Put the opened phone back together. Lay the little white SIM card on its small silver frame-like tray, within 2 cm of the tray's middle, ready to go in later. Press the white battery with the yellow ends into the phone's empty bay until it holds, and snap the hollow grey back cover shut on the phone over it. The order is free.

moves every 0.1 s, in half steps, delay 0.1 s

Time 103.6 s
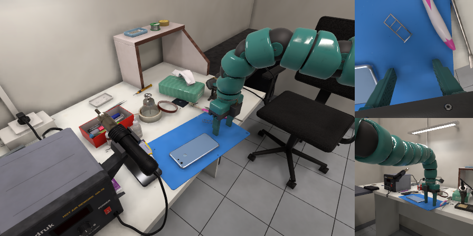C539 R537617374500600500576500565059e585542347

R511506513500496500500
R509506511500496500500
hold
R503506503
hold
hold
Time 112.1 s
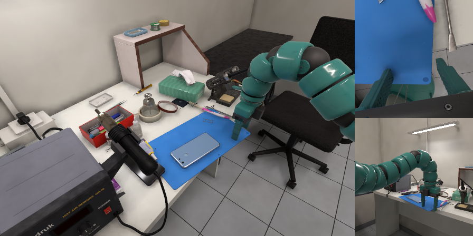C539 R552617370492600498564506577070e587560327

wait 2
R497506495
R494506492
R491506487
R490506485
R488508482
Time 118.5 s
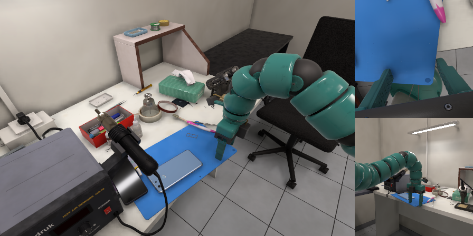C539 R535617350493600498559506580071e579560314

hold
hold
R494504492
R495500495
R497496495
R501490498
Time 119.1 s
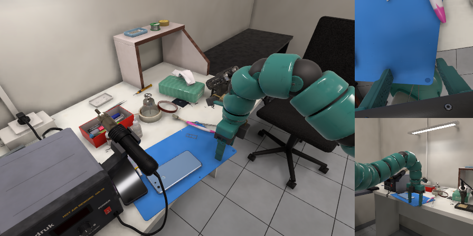C539 R535617350493600497559506580071e579559314

R499482502502498499509
R498474508501502498500
R495470517501506498500
R489470530501514496500
R484470541502522494500
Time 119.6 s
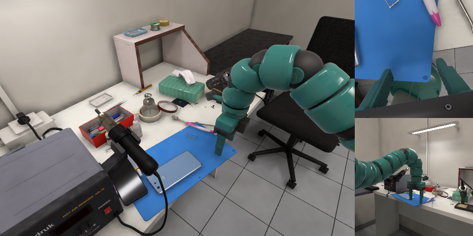C539 R534612352494600498560505579070e578556317

R482472549502526492500e500448587
R482476549502526494500e502442590
R492482537499520496500e502454567
R492486523501512498500e495472538
R496492507500506500500e498488516
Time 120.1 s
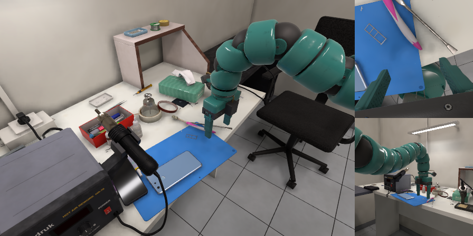C539 R530606364500600500576500565080e577543337

hold
R500498500
hold
R500498500500500500460
R506500508500500500460e510490515
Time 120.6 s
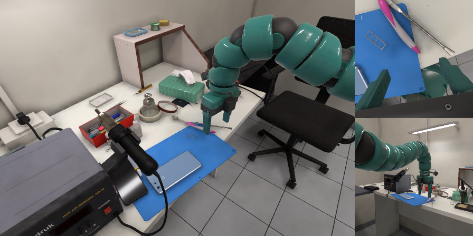C539 R530605365500600500577500563080e577543338

R515502519500498500460e522478531
R528506535500498500460e533470545
R534508543500498500478e538462550
R540508549500496500500e537464552
R542508551e535478545
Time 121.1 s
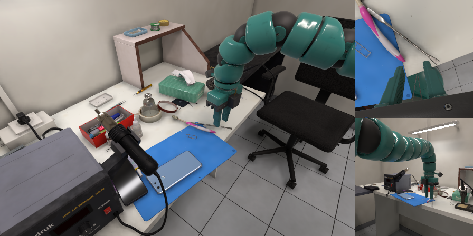C539 R535607373501600500576500565030e583536347

R540508551e531496536
R537510546500498500500
R530516535500496500500
R520522524
R509526511
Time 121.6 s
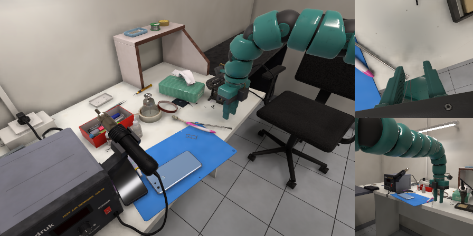C539 R545611385500600499575500566030e590534356

R501526502
R498522499
R498514499
R501510498
R501508496
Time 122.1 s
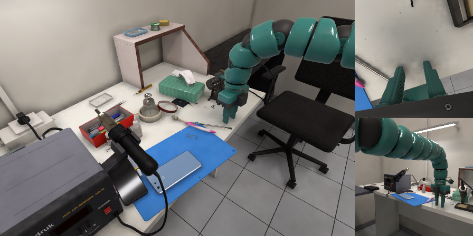C539 R546617387500600500575500567030e590537357

R501504498
R501502498
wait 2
R501496498
R501488498500498500491
R495478495502492501500
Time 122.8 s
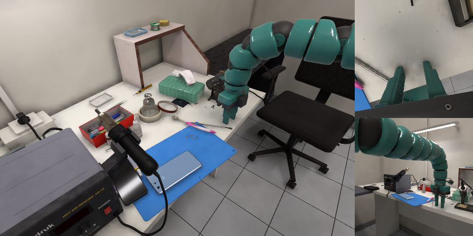C539 R546616386500600500574500567030e590537357

R488474490502484501500
R476480483503466505500
R463488475504448507500
R459492470506438508500
R456492471506440510500
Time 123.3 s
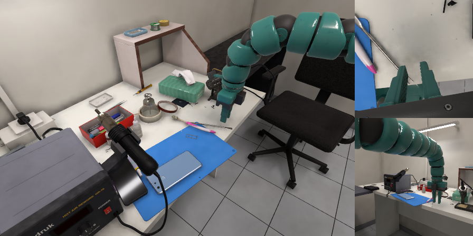C539 R538612382495600502546500589021e588533354

R465494478504452507500
R476494483503464505500
R486496492501480504500
hold
hold
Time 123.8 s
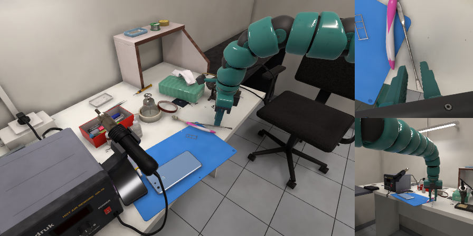C539 R533612378490599502520500598021e587533353

hold
R499508498
R499516498
R499520498
R501518498
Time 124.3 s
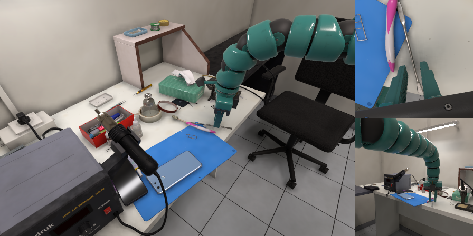C539 R533614378490599502520500598021e587534353

R502514499
R502508499
hold
R501500498
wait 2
R501500498502500499497
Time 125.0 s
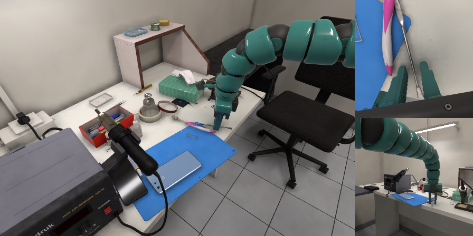C539 R533617378490599502520500598021e586536353

hold
R501498498500500500500
hold
R501498498500500500497
hold
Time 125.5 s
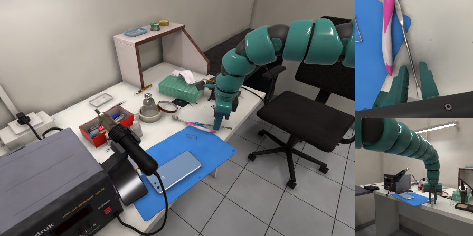C539 R533617378490599503520499598015e586535352

R501500498500500500497
R500500500
R500498500500500500497
hold
R501498498500500500497
